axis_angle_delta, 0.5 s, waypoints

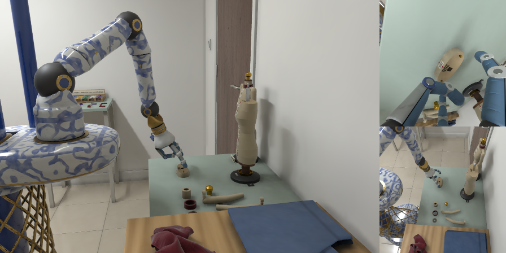R 428 252 48, 36 0 -93, 93 0 36, 104, tips 0 27 99, 66 38 146, -67 38 146. Base. Camera 331 -967 533, 13 96 -26, 99 -14 -2

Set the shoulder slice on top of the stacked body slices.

position: 0.0 0.1 -0.7; rotation: 0.88 0.40 0.23 0.1; gripper: 10.5; thumb: 0.0 0.0 0.1; index: 0.0 0.0 0.0; middle: 0.0 0.0 0.0
base: 0.0 0.0 0.0
